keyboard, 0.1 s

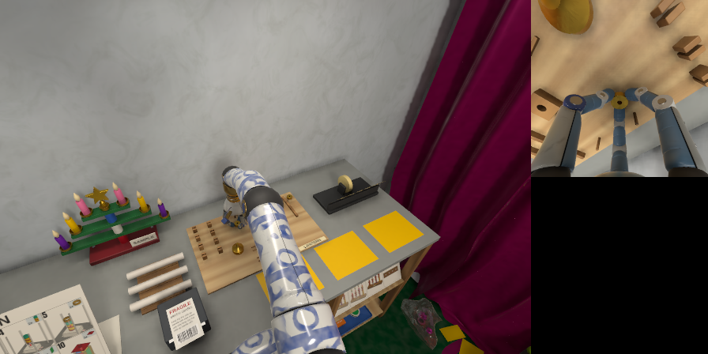R -115 833 691, -1 100 0, -66 -1 75, 20, tips 0 -17 147, 15 9 147, -16 9 147. Base. Camera 857, 0 65 76, 100 0 0

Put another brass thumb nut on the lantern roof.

> x15 middle 1 0 0
